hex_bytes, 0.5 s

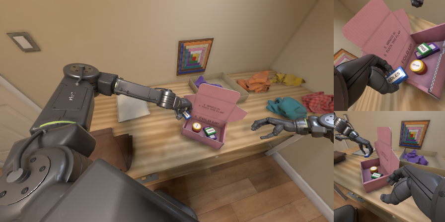R 409 436 260, -60 77 -21, -33 0 94, 34, tips 13 16 104, 18 63 105, 3 63 105, -11 63 102, -23 65 92. L 104 466 406, 12 98 14, -82 18 -54, 27, tips 13 -14 105, 20 -54 106, 5 -54 105, -8 -35 47, -18 -35 43. Base. Head 27 48. Camera 1388, 0 74 67, 100 0 0

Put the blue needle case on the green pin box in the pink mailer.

7FD7FD7FF80080080094D800800800800800800800800800800800800800800800C664E68FD6928A4971D86800800800800800800800800800800800800800800800800800800800800
